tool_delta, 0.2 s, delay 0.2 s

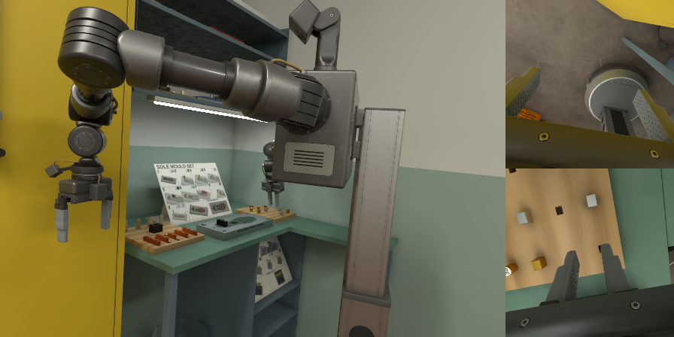R 135 319 1654, 15 97 20, 81 0 -59, 27. L -374 239 738, 0 100 0, 33 0 94, 110. Base. Camera 409, 1 9 100, 100 -8 0

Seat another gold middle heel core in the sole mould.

R590511538501508500500 L500500500 B500500500
